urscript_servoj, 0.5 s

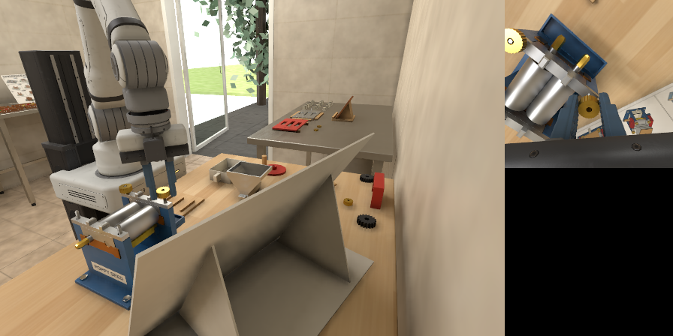R joints 30 15 116 1 50 -165, 442 -219 1010, 0 1 -100, 71 70 1, 24. Torso joints 498. Base. Camera 786 -554 1245, -39 83 -39, 91 41 -2
servoj([0.5247, 0.2571, 2.0258, 0.0095, 0.8645, -2.8768])
rq_move(200)
set_torso([0.498])
set_base([0.000, 0.000, 0.0000])

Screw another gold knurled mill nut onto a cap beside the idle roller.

servoj([0.5259, 0.2728, 2.0381, 0.0097, 0.8410, -2.1195])
rq_move(254)
set_base([0.000, 0.000, 0.0001])
